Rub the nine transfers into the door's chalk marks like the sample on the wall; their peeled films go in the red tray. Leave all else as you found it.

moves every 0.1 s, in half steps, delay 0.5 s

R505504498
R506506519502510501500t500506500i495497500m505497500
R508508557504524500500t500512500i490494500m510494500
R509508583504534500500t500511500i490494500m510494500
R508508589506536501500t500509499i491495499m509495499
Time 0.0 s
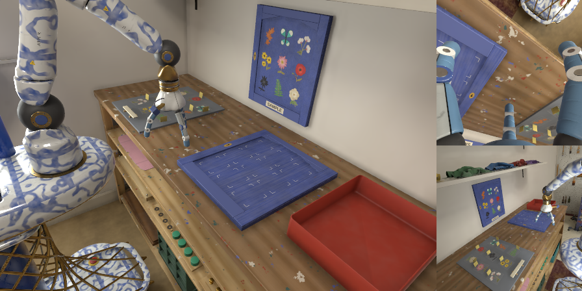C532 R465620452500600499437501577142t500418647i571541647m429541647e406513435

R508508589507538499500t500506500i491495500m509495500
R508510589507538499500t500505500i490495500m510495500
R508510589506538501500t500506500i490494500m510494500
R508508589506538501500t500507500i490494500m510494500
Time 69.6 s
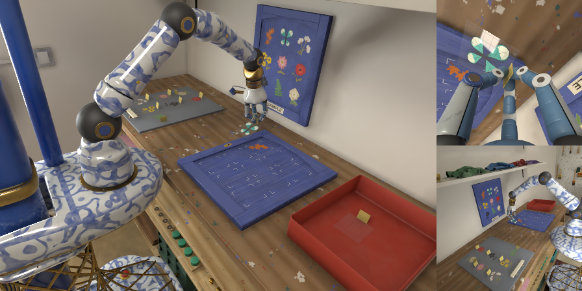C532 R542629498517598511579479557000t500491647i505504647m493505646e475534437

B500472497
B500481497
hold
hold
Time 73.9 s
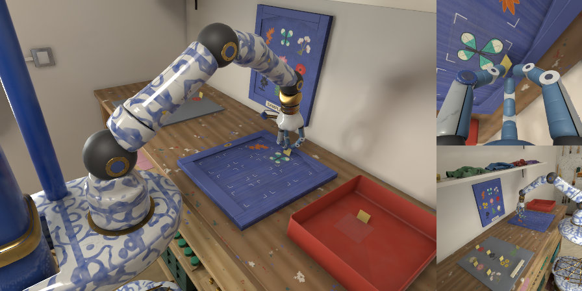C532 R568638469517598511579480558013t500485646i513507646m488508646e499543416

R457518504482500524500t500502500i499499500m501499500
R467528502488500518500t500505498i493496497m506496497
R482532499492500511500t500513493i483490489m516490489
R496532498t500501500i499500500m500500501
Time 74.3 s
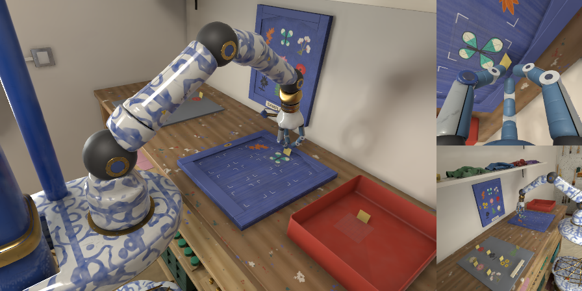C532 R566638469514599509579483558013t500486646i513507646m488508646e499544417

R509526487t500502499i498499499m502499499
R519518474t500496502i504503503m496503503
R528510461
R528504458
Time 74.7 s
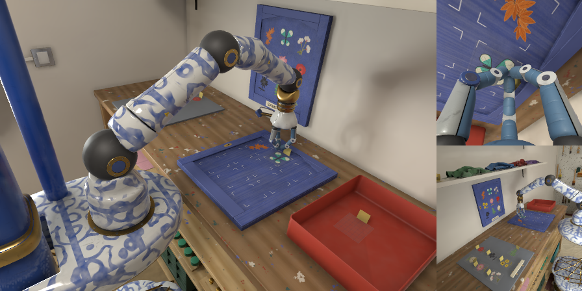C532 R559642469501600499581500559000t500492644i506503644m494503643e501550421

R505504473
R478504495t500499501
R463504521i502501501m499500501
R463506534t500498501
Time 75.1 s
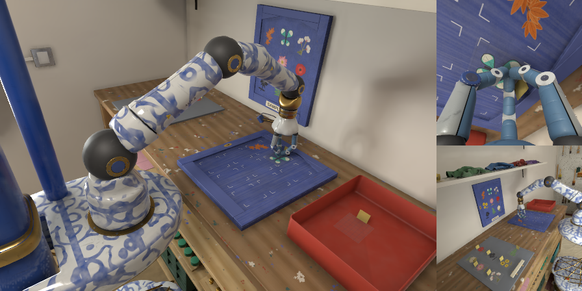C532 R562646465500600499581501559004t500490645i508505645m491505645e504552419

R471506516t500498501
R481506489i502500501
R505506466m499501501
R521506457
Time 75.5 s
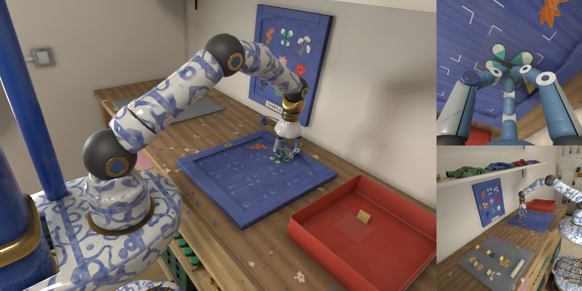C532 R560646463500600499581500559006t500489646i509506646m490506646e503549418

R511506463500500500500t500498501
R489506478
R470506509i501501501
R465506531t500498502
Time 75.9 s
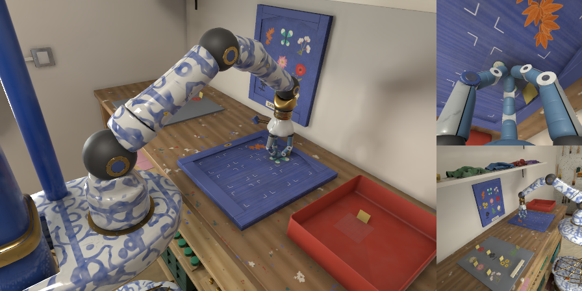C532 R557646462500600499581500559007t500489646i510506646m490505646e501546418

R465506526
R471506503
R495506477
R519504460t500497501
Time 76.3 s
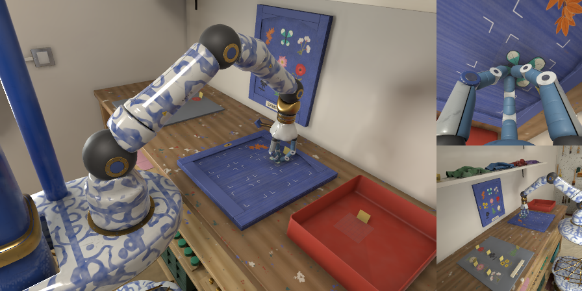C532 R556645458501600499581500559007t500489646i510506647m490506647e500544416

R528496461
R523488471
R510488485i499500500
R504494493t500501499i499500499m500500499
